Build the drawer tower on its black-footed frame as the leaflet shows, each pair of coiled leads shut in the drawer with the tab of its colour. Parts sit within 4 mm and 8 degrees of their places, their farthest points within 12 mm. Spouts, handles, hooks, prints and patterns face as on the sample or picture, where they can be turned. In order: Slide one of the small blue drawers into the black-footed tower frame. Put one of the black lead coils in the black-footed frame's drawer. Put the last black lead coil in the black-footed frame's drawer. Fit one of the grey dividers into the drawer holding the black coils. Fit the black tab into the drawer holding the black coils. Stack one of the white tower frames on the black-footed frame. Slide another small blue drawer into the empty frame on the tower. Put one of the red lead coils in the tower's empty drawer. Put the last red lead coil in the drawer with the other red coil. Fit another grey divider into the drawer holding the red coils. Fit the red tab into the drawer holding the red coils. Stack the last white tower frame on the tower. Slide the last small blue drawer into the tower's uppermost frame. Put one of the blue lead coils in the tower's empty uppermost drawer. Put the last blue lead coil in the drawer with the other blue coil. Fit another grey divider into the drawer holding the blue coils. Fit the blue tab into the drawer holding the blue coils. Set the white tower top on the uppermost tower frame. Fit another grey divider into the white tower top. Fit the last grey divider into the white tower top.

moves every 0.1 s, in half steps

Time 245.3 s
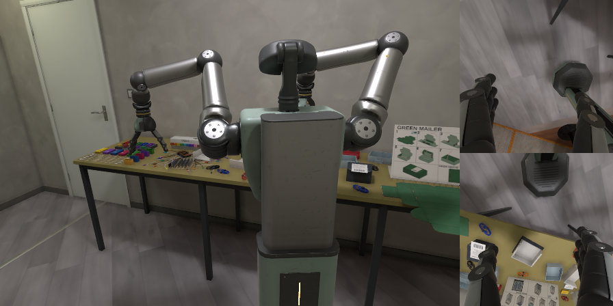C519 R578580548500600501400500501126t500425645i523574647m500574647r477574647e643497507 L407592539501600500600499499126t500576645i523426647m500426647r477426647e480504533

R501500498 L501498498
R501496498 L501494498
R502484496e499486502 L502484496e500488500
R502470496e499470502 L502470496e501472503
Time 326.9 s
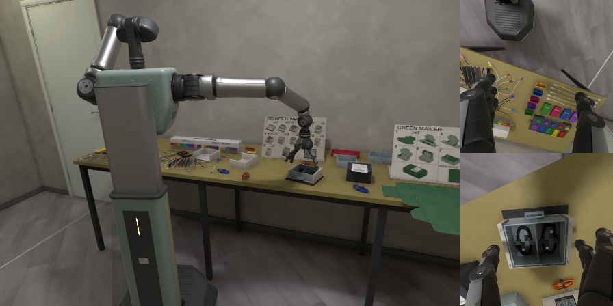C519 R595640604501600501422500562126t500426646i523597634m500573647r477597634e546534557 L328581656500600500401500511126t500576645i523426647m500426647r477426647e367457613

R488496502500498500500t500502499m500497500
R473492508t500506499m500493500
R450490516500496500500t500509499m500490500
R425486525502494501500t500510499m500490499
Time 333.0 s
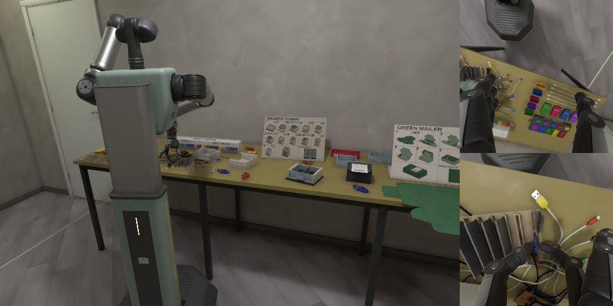C519 R400654678493600502402493516009t500485645i523599633m500512647r477603629e464554643 L328582656500600500401500511126t500576645i523426647m500426647r477426647e368457613

R501516498
R502508496
hold
Ri500504496
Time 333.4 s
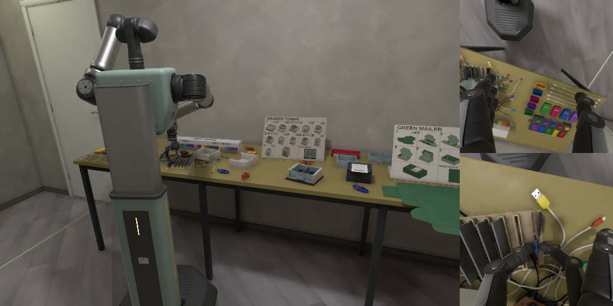C519 R400657678493600502402492516009t500485645i523599633m500512647r477603629e463555642 L328582656500600500401500511126t500576645i523426647m500426647r477426647e367457613

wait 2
Rt500504500m500496500
Rt500506500i500504496m500495500
Rm500495500
Rt500506500m500494500
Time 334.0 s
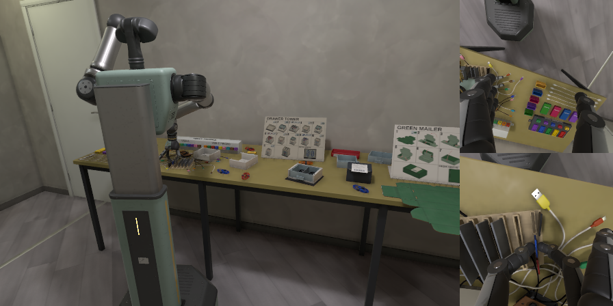C519 R400656678493600502402492516001t500489645i523598633m500508647r477603629e463555642 L328582656500600500401500511126t500576645i523426647m500426647r477426647e367457613

R501494498t500502499m500497499
R501488498t500503498i500502498m500495497r500497503
R501484498i500501500r500495504
R501482498t500505498i500499500m500493497r500494505
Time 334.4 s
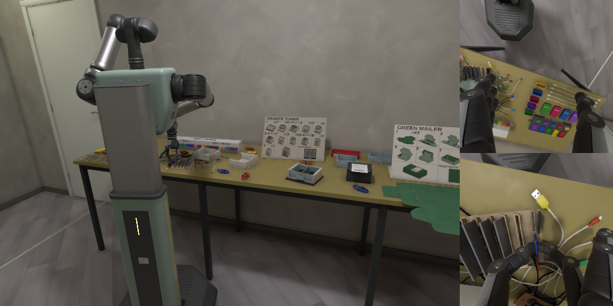C519 R400654678493600502402493516000t500490645i523597634m500507646r477599632e464554642 L328582656500600500401500511126t500576645i523426647m500426647r477426647e367457613

R501486498r500494505
R501492498i500497502r500495504
Ri500495503r500494504
hold
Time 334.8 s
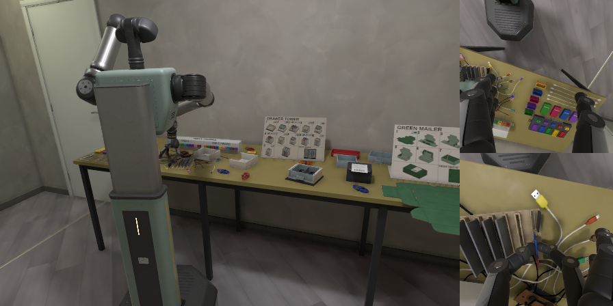C519 R400653678493600502402492516000t500491645i523593636m500507647r477592637e464553643 L328582656500600500401500511126t500576645i523426647m500426647r477426647e367457613

hold
hold
R508498497499498497500
R513500495500498496500
R518500494499498493500
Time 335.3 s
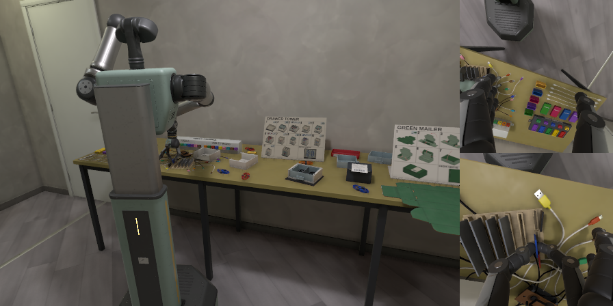C519 R401653678494600502401494515000t500491645i523591637m500507647r477591638e464553643 L328582656500600500401500511126t500576645i523426647m500426647r477426647e367457613

R522500494499498491500
R520500493499498491500
R516502493
R510500497499500497500
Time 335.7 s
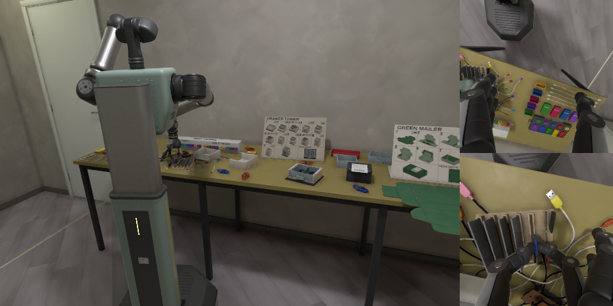C519 R405654677500600501401500514000t500491645i523591637m500507647r477591638e463553643 L328582656500600500401500511126t500576645i523426647m500426647r477426647e367457613

R505498498
hold
hold
hold
R501502498
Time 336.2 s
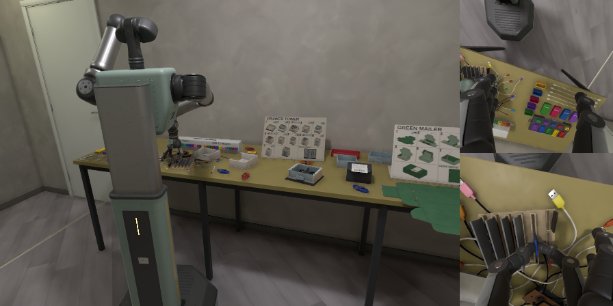C519 R406654677500600501401500514000t500491645i523591637m500507647r477591638e463552643 L328582656500600500401500511126t500576645i523426647m500426647r477426647e367457613

R503506499501500498500
R503508499
R501508498
R501508498
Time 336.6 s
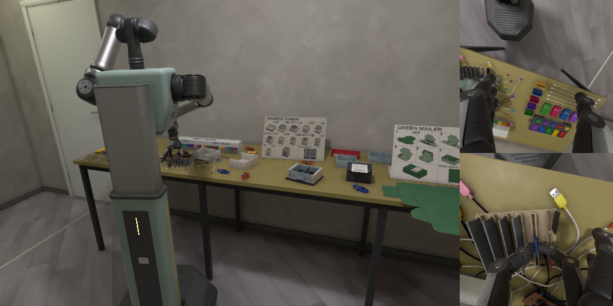C519 R406656677501600501401501514000t500491645i523591637m500507647r477591638e462553643 L328582656500600500401500511126t500576645i523426647m500426647r477426647e367457613

R503506497
hold
hold
R501500498
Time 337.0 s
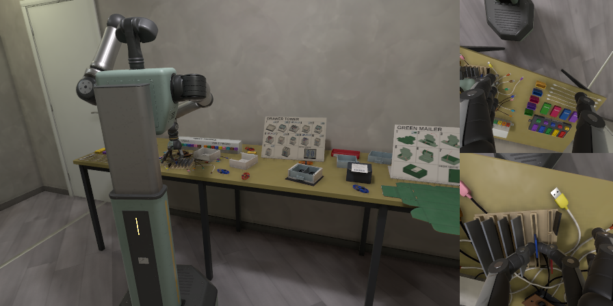C519 R406656677501600501401501514000t500491645i523591637m500507647r477591638e462554643 L328582656500600500401500511126t500576645i523426647m500426647r477426647e367457613

hold
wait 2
Rt500502500i500500501m500497499
R501498498t500499500i500501500m500499500
Ri500499500m500501500
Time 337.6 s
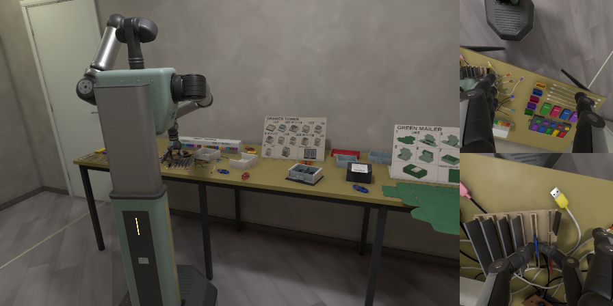C519 R406657677501600501401501514000t500490645i523592637m500508647r477591638e462554643 L328582656500600500401500511126t500576645i523426647m500426647r477426647e367457613

Ri500499500
Rt500499500m500501500
Rt500498500m500501500
Rt500495500m500503499
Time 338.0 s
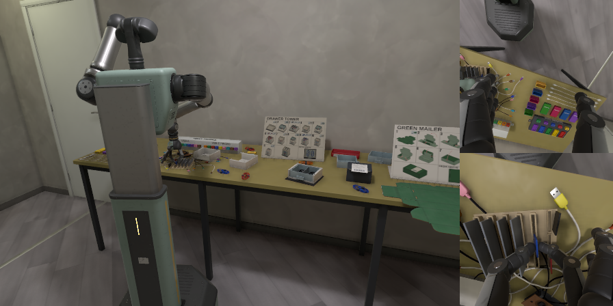C519 R406657677501600501401501514002t500490645i523591637m500510647r477591638e462554643 L328582656500600500401500511126t500576645i523426647m500426647r477426647e367457613

Rt500495500
Rt500495500m500502500
Rt500496500
hold
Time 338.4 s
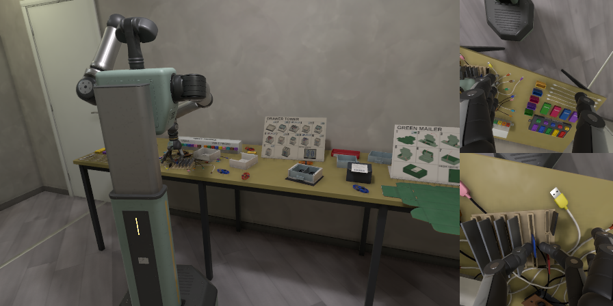C519 R406657677501600501401501514009t500485645i523591637m500512647r477591638e462554643 L328582656500600500401500511126t500576645i523426647m500426647r477426647e367457613

R501498498
hold
R499498497
R499494497
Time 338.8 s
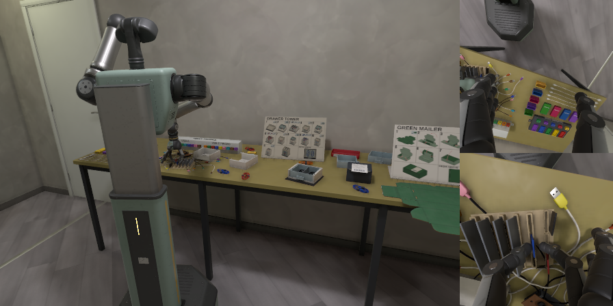C519 R406656677501600501401501514011t500484645i523591637m500512647r477591638e462554643 L328582656500600500401500511126t500576645i523426647m500426647r477426647e368457613

R501486498t500501500
R501476498t500502500
R501466498i500506496r500506496
R501464498i500507495r500508494
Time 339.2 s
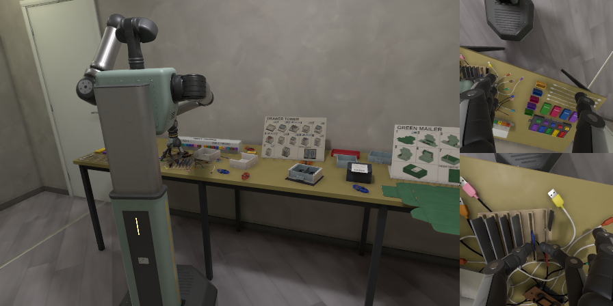C519 R406651678501600501401501514009t500485645i523594636m500512647r477594636e463552643 L328582656500600500401500511126t500576645i523426647m500426647r477426647e368457613

R501472498i500507495r500508494
R501482498i500505496r500506495
Ri500504497r500505497
Ri500503498
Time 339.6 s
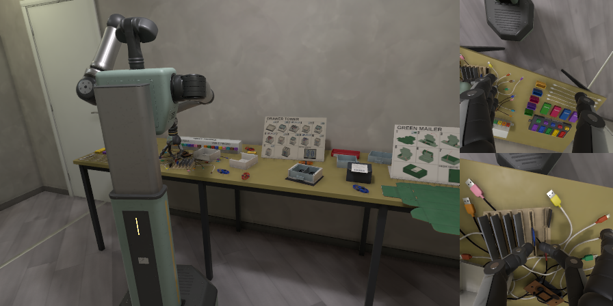C519 R406648678501600501401501514009t500486645i523600631m500512647r477601630e464550644 L328582656500600500401500511126t500576645i523426647m500426647r477426647e367457613

R500498496
Ri500502499
hold
hold
R501498498500454500500t500497500m500504500e494482504
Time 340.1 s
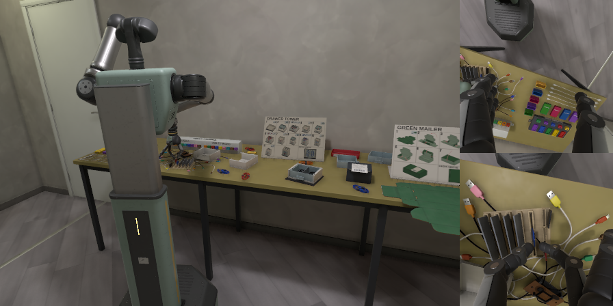C519 R406648677501600501401501514009t500486645i523603629m500512647r477602629e464550644 L328582656500600500401500511126t500576645i523426647m500426647r477426647e367457613

R501498498500408500500t500493500m500507500
R503498499500390500500t500490500m500510500
R501498498498390499500t500488500m500511500
R501498498498392499500t500489500m500511500e483464504
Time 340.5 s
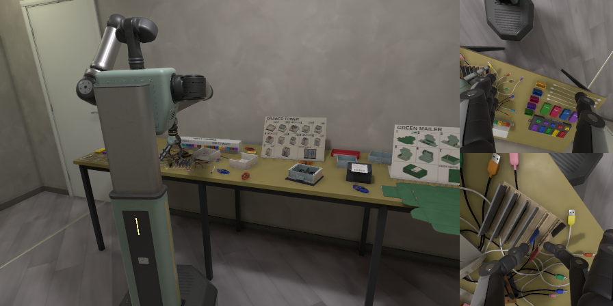C519 R406648677501600501418502443026t500477645i523603629m500521647r477602629e462544645 L328582656500600500401500511126t500576645i523426647m500426647r477426647e368457613

R499498497499398502500
R494500489501432503500
R485504479500468504500
R476508469501482509500
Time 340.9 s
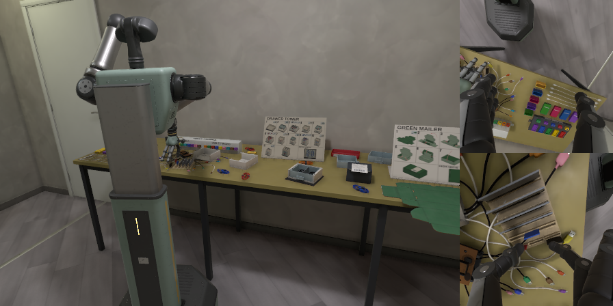C519 R404649676499600501457501410041t500470645i523603629m500529647r477602629e461539645 L328582656500600500401500511126t500576645i523426647m500426647r477426647e367457613

R470510462501482513500
R471508464502484512500
R480504475503488510500
R491502485
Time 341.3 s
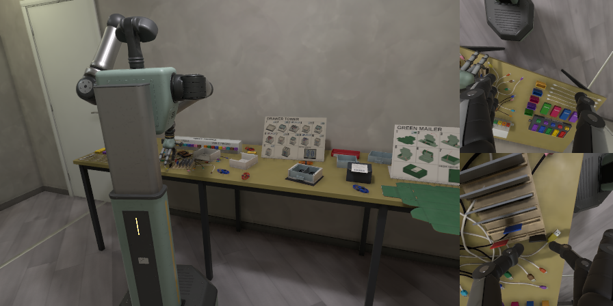C519 R398651669491600502468499405041t500470645i523603629m500529647r477602629e463541645 L328582656500600500401500511126t500576645i523426647m500426647r477426647e367457613

R498500495
hold
hold
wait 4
R503506499
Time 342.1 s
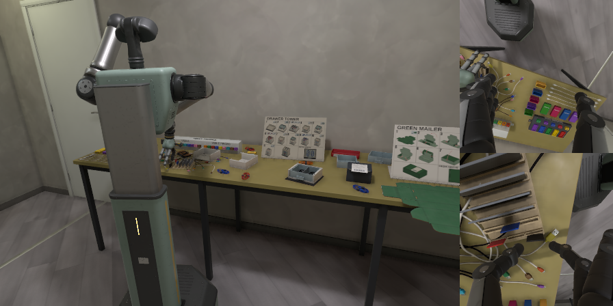C519 R397651669491600502469499405041t500470645i523603629m500529647r477602629e464541645 L328582656500600500401500511126t500576645i523426647m500426647r477426647e367457613

R503514499499500502500
R501516498
R503514499
R501514498
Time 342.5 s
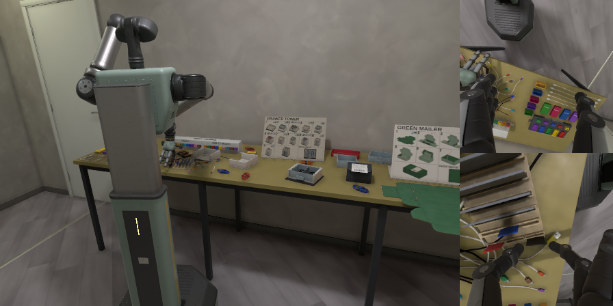C519 R398654669490599501469498405041t500470645i523603629m500529647r477602629e463543645 L328582656500600500401500511126t500576645i523426647m500426647r477426647e367457613

R501514498
R499508497
R501502498
hold
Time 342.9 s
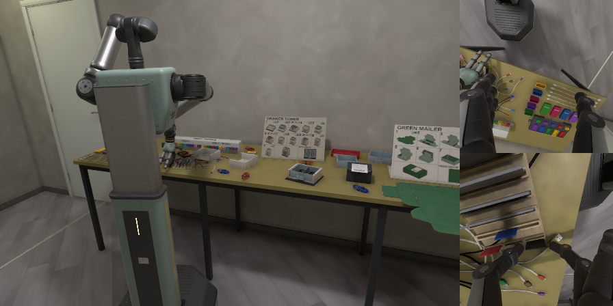C519 R397656669490599501469498405041t500470645i523603629m500529647r477602629e463545645 L328582656500600500401500511126t500576645i523426647m500426647r477426647e367457613

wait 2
Rt500503500m500496500
Rt500505500m500494500
hold
Rt500505500m500494500
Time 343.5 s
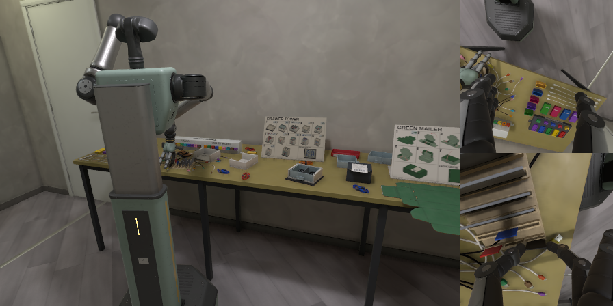C519 R398656669490599501469498405032t500474645i523603629m500524647r477602629e463545645 L328582656500600500401500511126t500576645i523426647m500426647r477426647e367457613

Rt500505500
Rt500502499m500495498r500499501
Rt500502499i500497503m500494498r500495504
Ri500496504r500494505
R502494496i500495504r500494505
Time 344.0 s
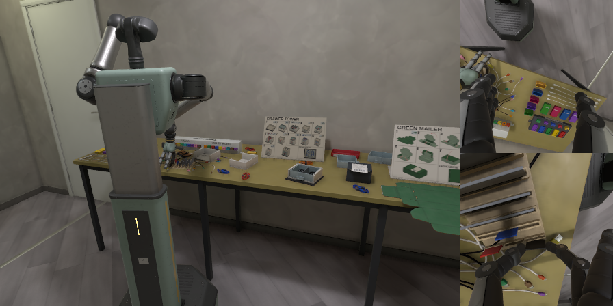C519 R398656669490599501469498405031t500474645i523601631m500522647r477599632e463545645 L328582656500600500401500511126t500576645i523426647m500426647r477426647e367457613

R502484496i500496503m500496499r500495504
R501470498r500495504
R501460498
R501458498
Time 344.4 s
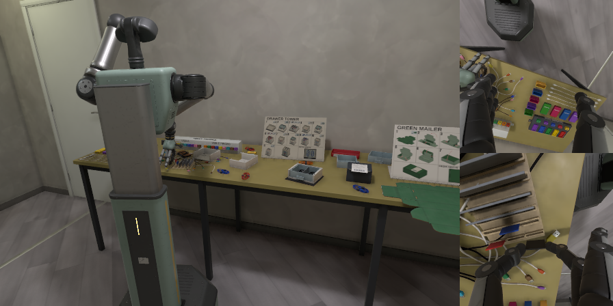C519 R398651669490599502469498405031t500474645i523593637m500522647r477593637e464542645 L328582656500600500401500511126t500576645i523426647m500426647r477426647e367457613

R501464498
R501478498
R501490498
hold
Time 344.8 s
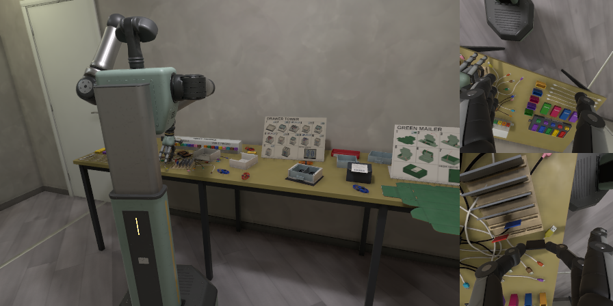C519 R398646669490599501469498405031t500474645i523592638m500522647r477592638e466538645 L328582656500600500401500511126t500576645i523426647m500426647r477426647e367457613

hold
R518498492500506500500e515496500
R539496484500512500500e538492496
R565492473502518501500e568492491
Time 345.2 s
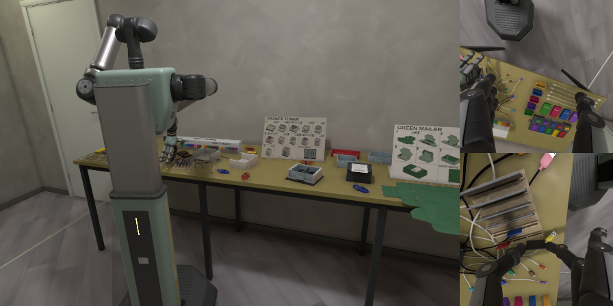C519 R403645667490599502463498407031t500474645i523592638m500522647r477592638e470538645 L327581656500600500401500511126t500576645i523426647m500426647r477426647e367457613

R584492465500522500500e584494485
R595492459500526500500e596496477
R597490460500528500500e596494470
R597492460498528499500e597492464
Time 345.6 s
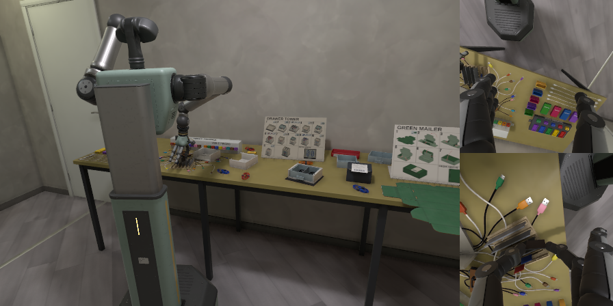C519 R423644658490599505445499416031t500474645i523592638m500522647r477592638e490536640 L328582656500600500401500511126t500576645i523426647m500426647r477426647e367457613

R598490460498528499500e593490458
R599490459500528500500e594488450
R597492458500528500500
R599492459500530500500
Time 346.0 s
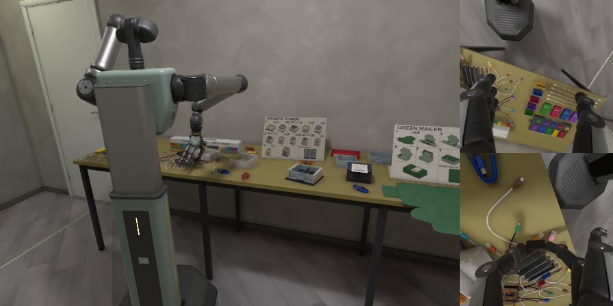C519 R445642650491599507429498430031t500474645i523592638m500522647r477592638e510534629 L328582656500600500401500511126t500576645i523426647m500426647r477426647e367458613

R597492460498528499500
R598494460498528499500
R597494460501528498500e570492419
R597496460501528498500e566492413
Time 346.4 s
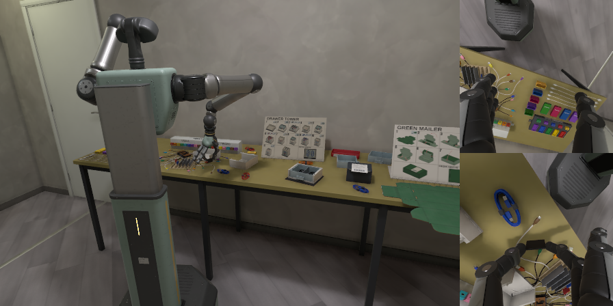C519 R466641641493599508416498447031t500474645i523592638m500522647r477592638e528533611 L328581656500600500401500511126t500576645i523426647m500426647r477426647e367457613

R597496460498528499500e560492408
R599498459498530499500
R597498460500528500500
R597498460500528500500e539514384
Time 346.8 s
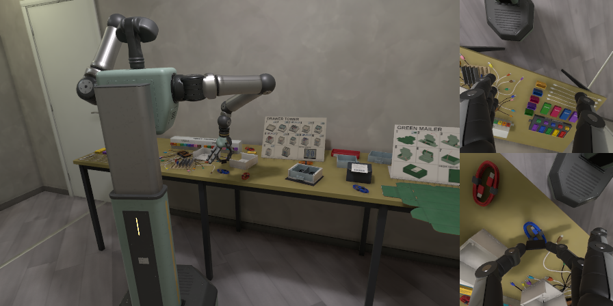C519 R488641633494599509406497466031t500474645i523592638m500522647r477592638e541532589 L328581656500600500401500511126t500576645i523426647m500426647r477426647e367457613

R597498460501528498500
R598498460499528497500
R597498460499528497500
R597498460500530500500
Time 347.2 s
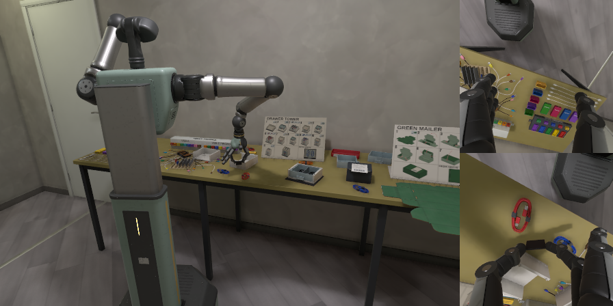C519 R509641624496599510401498487031t500474645i523592638m500522647r477592638e546534564 L328581656500600500401500511126t500576645i523426647m500426647r477426647e367457613

R594498461500530500500
R597498460501528498500
R597498460501528498500e490506429
R598498460501530498500
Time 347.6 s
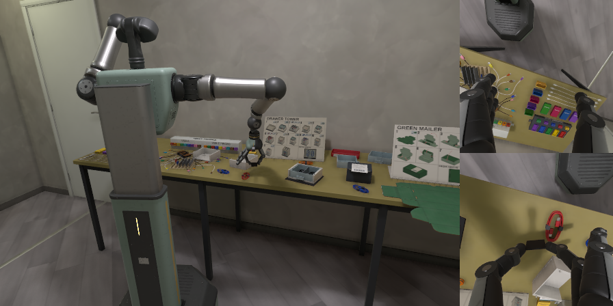C519 R531641616498599511400497509031t500474645i523592638m500522647r477592638e545534546 L328581656500600500401500511126t500576645i523426647m500426647r477426647e367457613

R596498462500528500500
R596498462498528499500
R597498460499528497500
R597498460501528498500e492508473
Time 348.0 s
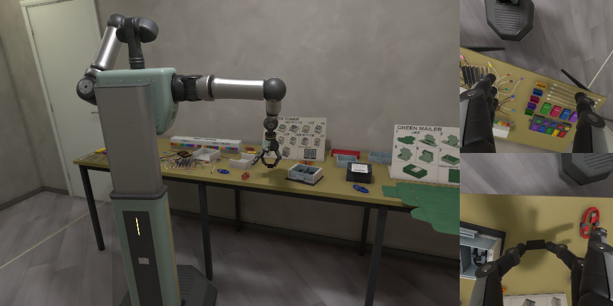C519 R552641607501599510405498530031t500474645i523592638m500522647r477592638e543534536 L328581656500600500401500511126t500576645i523426647m500426647r477426647e367458613

R594498461501528498500
R594498461501528498500
R595498459498528499500
R593498463500528500500
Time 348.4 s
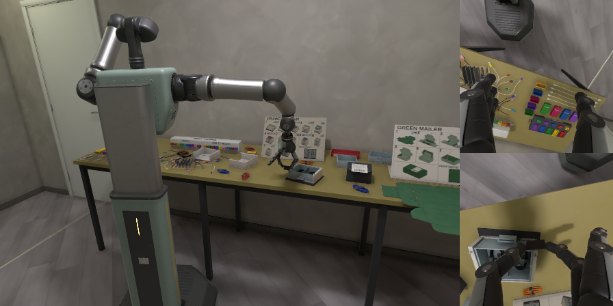C519 R574641599502599510413497549031t500474645i523592638m500522647r477592638e542534533 L328581656500600500401500511126t500576645i523426647m500426647r477426647e367457613

R588498465501526498500e505506513
R566498471499520497500
R544496481501514498500
R522496488
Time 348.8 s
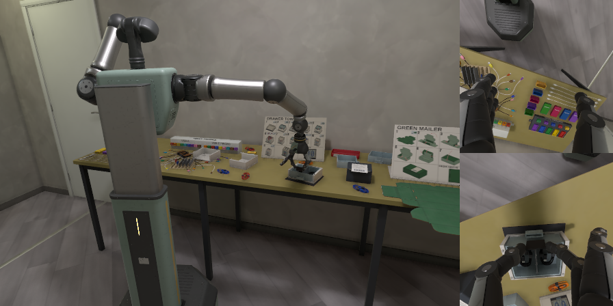C519 R587641593504599510421497561031t500474645i523592638m500522647r477592638e542535535 L328581656500600500401500511126t500576645i523426647m500426647r477426647e367458613

hold
hold
hold
hold
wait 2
